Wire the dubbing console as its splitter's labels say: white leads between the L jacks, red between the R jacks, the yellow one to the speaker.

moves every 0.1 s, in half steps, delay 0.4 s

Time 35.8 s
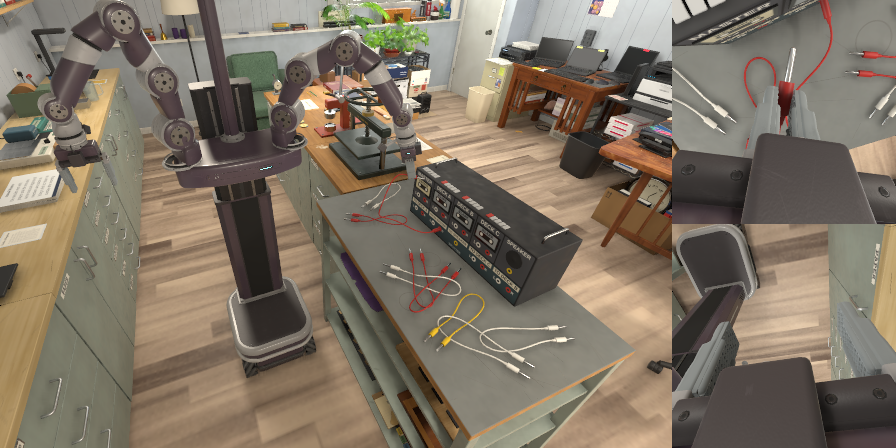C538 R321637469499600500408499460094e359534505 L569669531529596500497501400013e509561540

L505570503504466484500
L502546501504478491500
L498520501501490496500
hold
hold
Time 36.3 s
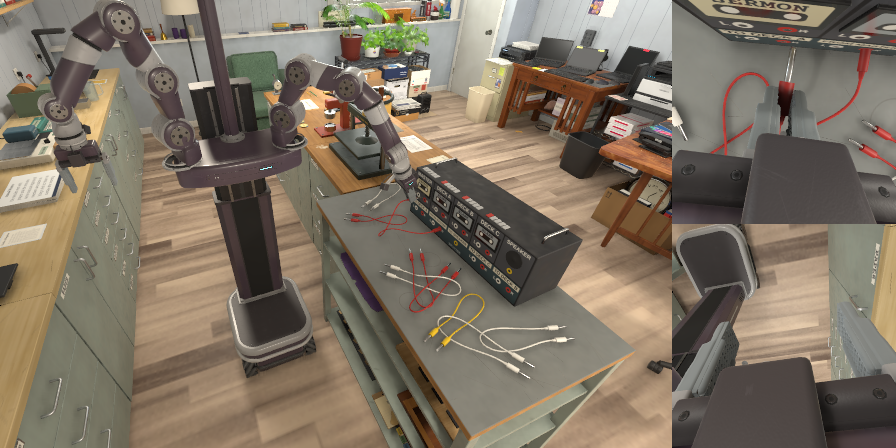C538 R321637468499600500408499460094e359534505 L572695532539591516538500408013e509587535

hold
L510496506
L522496513500502500500
L525498514
L519498509
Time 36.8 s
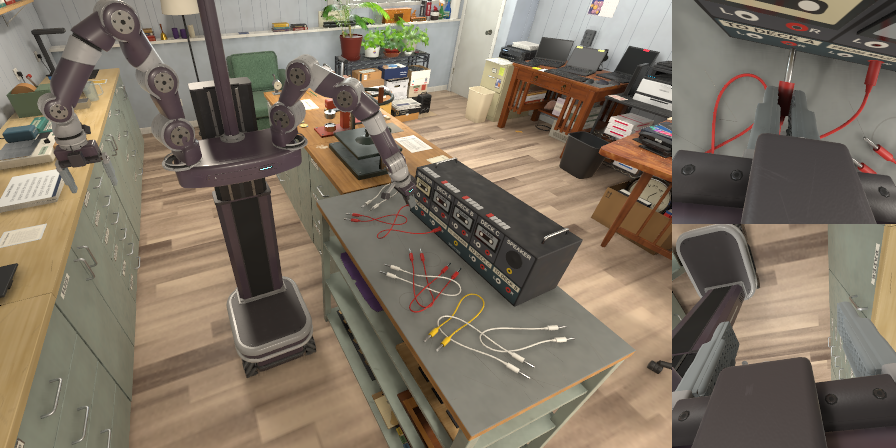C538 R320637468499600500408499460094e359534505 L572697532540590518543500410013e509591534

L510498506
hold
hold
hold
L509498504
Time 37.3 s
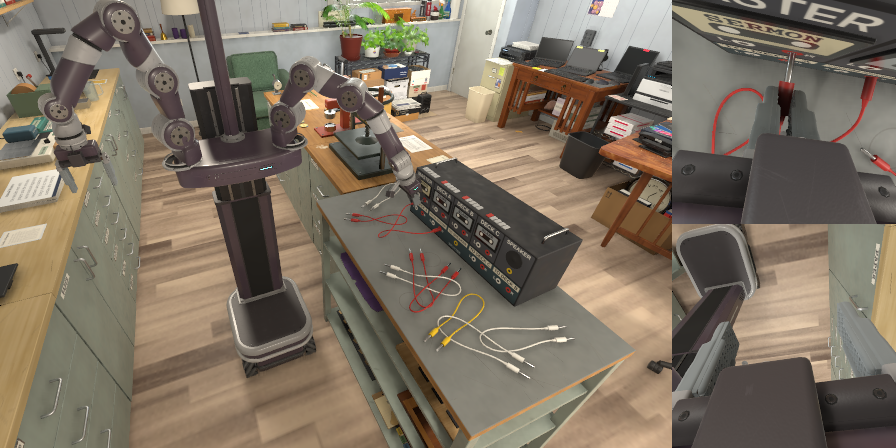C538 R321637469499600500408499460094e359534505 L577697534540590518542500409013e512591536

L519498509
L524498512
L529496515
L533496516
L536498517
L528498513
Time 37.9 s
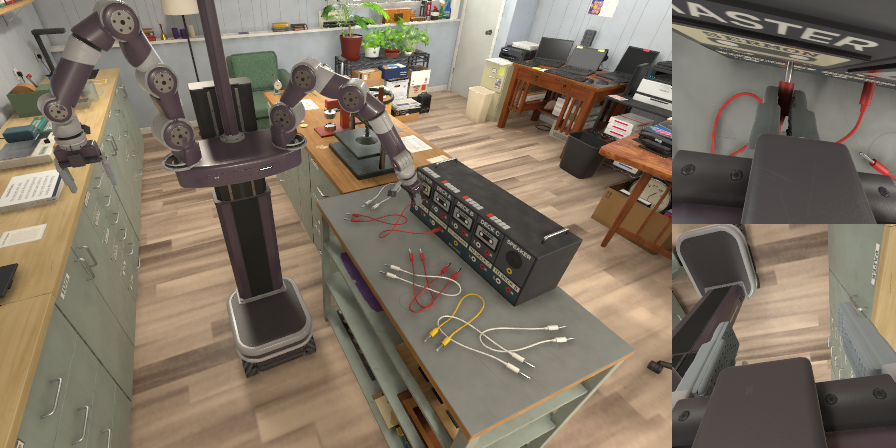C538 R320637468499600500408499460094e359534505 L580697535539590518542500409013e514592537

L519498509
hold
L517498508
L507498502
L496498499
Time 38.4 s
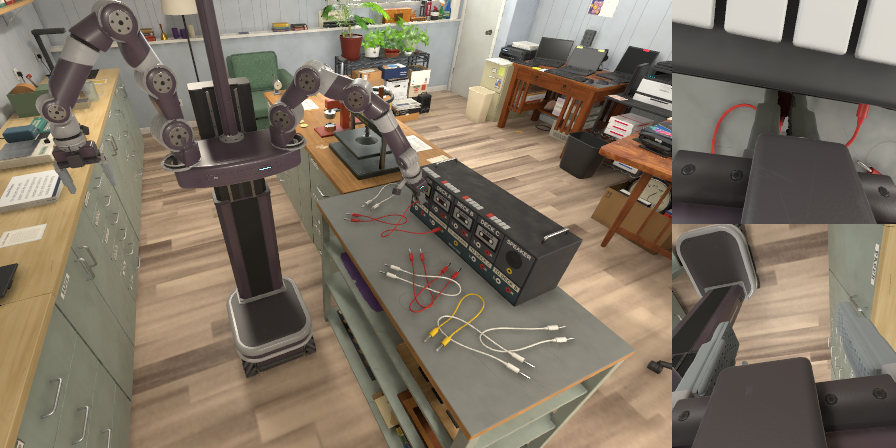C538 R320637468500600500408500460094e359534505 L583697537538591517542500409013e517592538

L493498498
hold
hold
hold
L494498500500500500514
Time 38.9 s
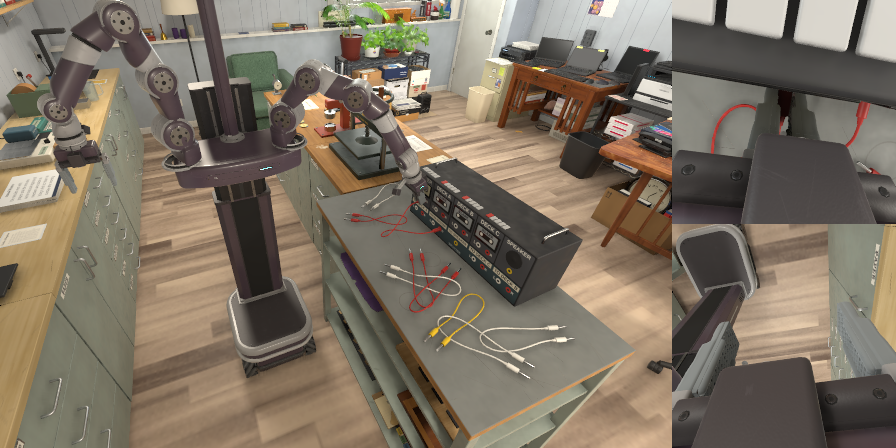C538 R321637468499600500408499460094e360534505 L583697537540590518542500409013e515592537

hold
hold
hold
L498494499
L488480495
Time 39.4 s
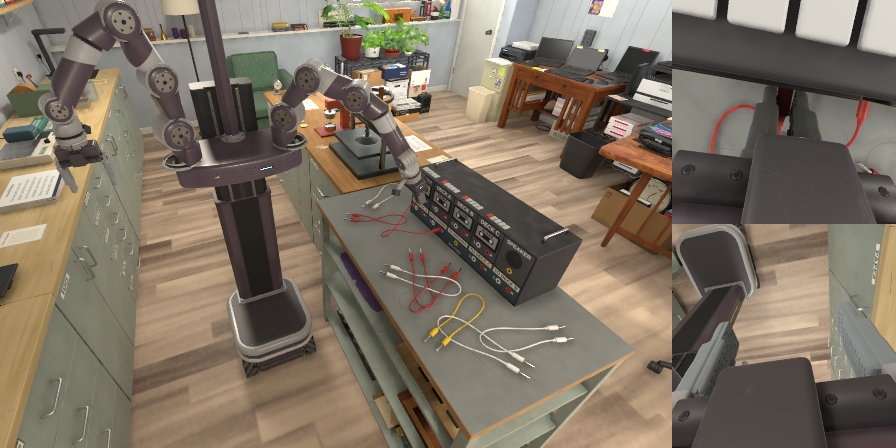C538 R321637469499600500408499460094e359534505 L582697537540590518542500409027e515592537

L472464489499500502500
L443466474497500511500
L417478461493500519503
L400490455490500524500
L400498455488500524500
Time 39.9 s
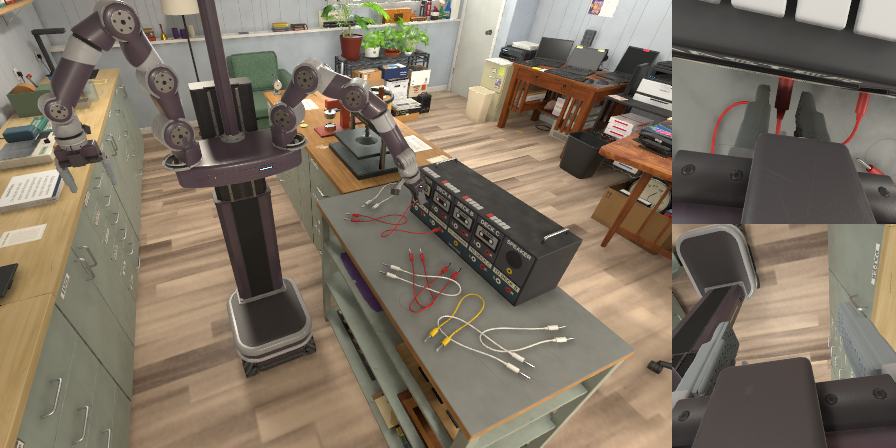C538 R321637468499600500408499460094e359534505 L580694536540590518542500409027e513588537

L419500462491500521500
L441500473494500516500
L467500484494500510500
L486502495497500505500
hold
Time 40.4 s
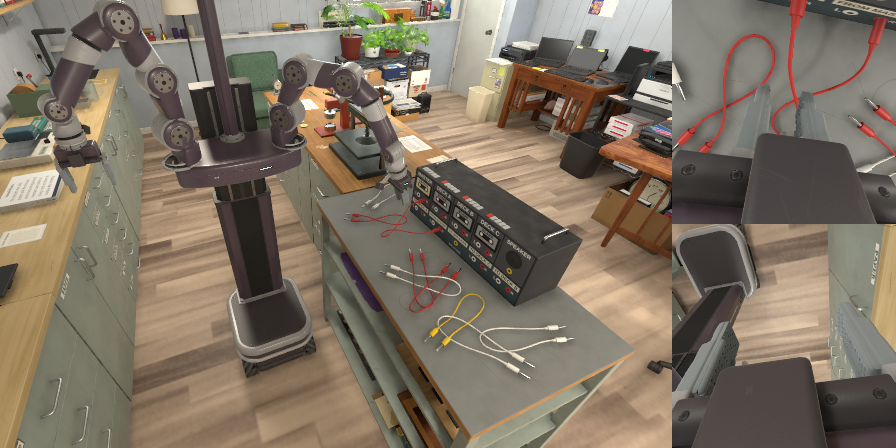C538 R320637468499600500408499460094e359534505 L558690525525596511542500409027e507576532

hold
hold
L498498501
hold
hold
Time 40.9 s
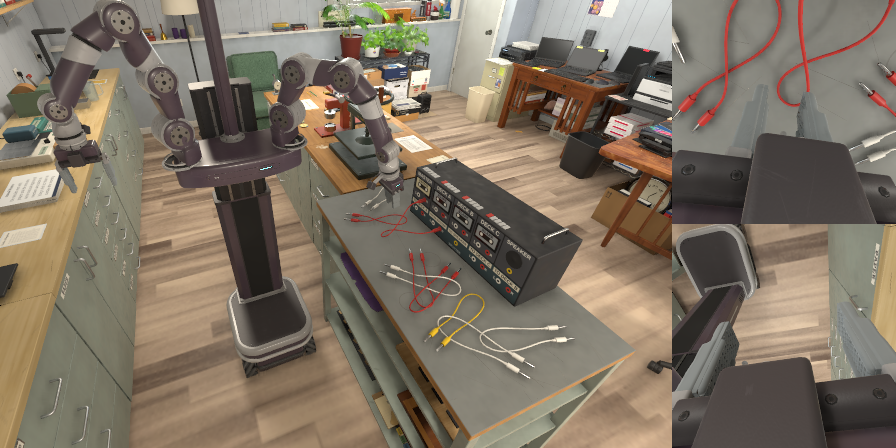C538 R320637468499600500408499460094e359534505 L553690523519598509542500409030e507575532

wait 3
L501500502
hold
L498500501
L498500501
hold
B499501499
B491503499
B477508500
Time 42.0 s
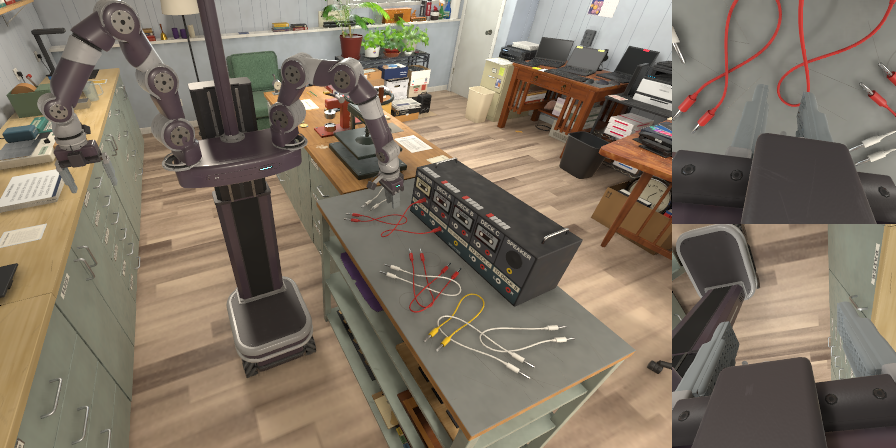C538 R320637468499600500408499460094e359534505 L553690523519598509542500409030e507575532

B463512500
B455515500
B454515500
B461513500
B475508500
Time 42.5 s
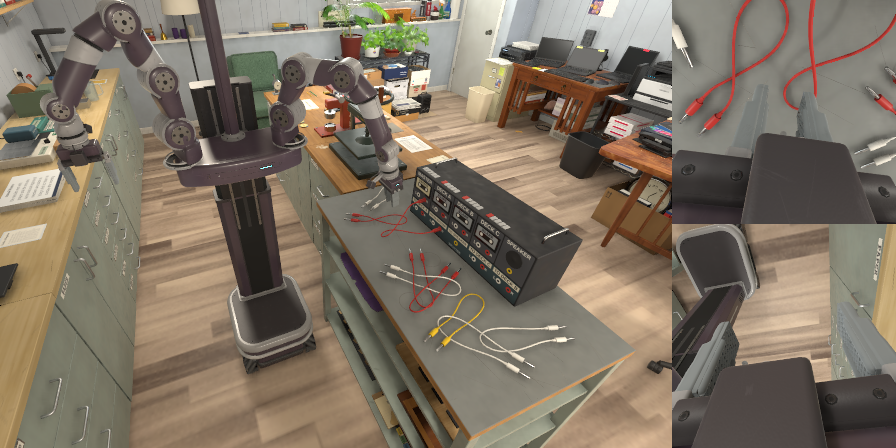C538 R320637476499600500408500460094e359534515 L552691531519598509542501409030e506575541

hold
hold
hold
hold
hold
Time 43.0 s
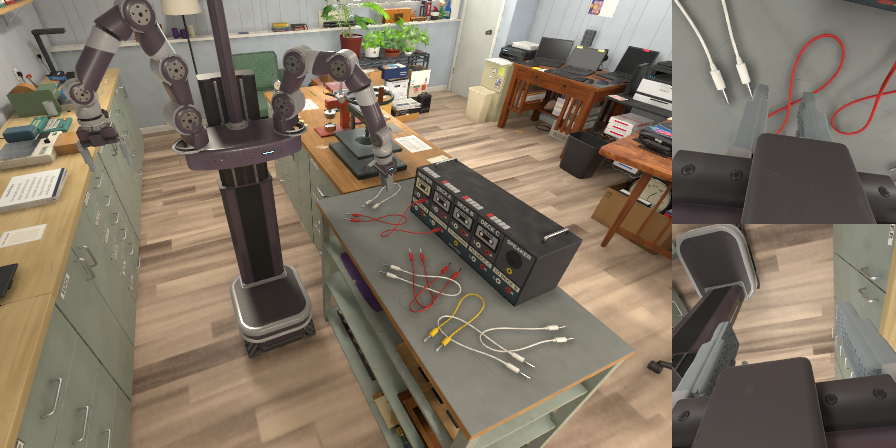C538 R318636498499600499408499460094e357534532 L550690552519598508542499409030e505576559

hold
hold
hold
hold
L497484497500512500500
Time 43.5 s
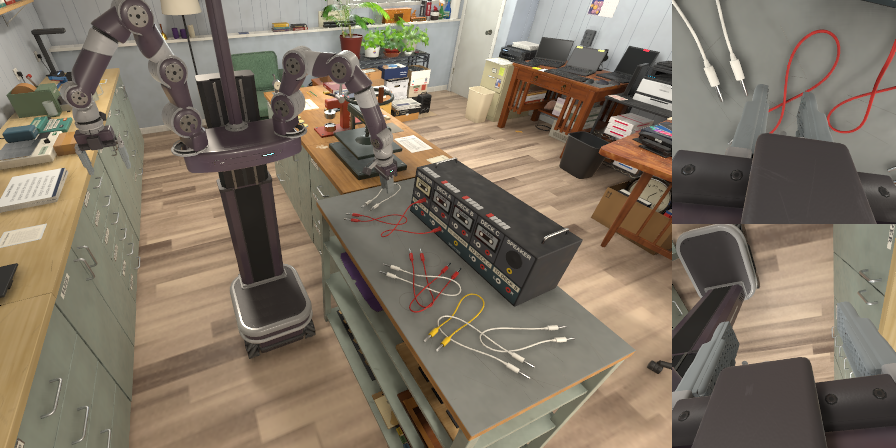C538 R318637496499600499408499460094e357534532 L550690550519598509542500409030e505575558

L496468499500526500500
L494452500500540500500
L491440498500550500500
L491434496500554500500
L491432496500556500500
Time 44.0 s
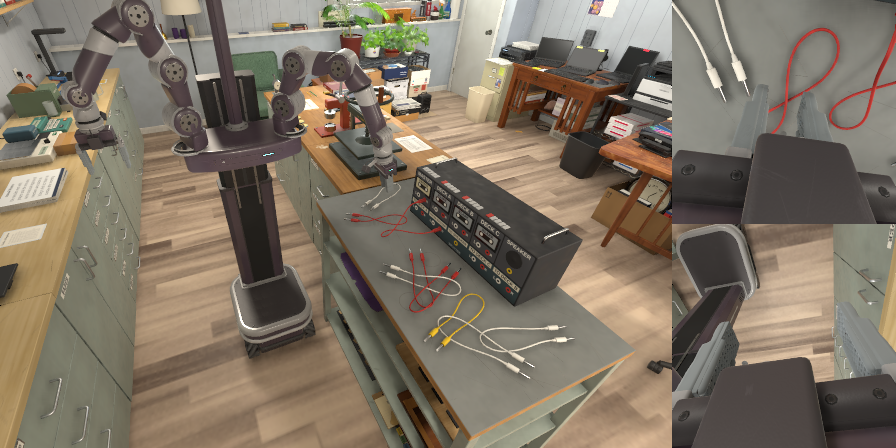C538 R318637495499600500408499460094e357534532 L550687549520598507533500406030e503572559

L491434496500556500500
L491436496498556501500
L490434494499556502500
L490436494501556502500
L488442493500556500500
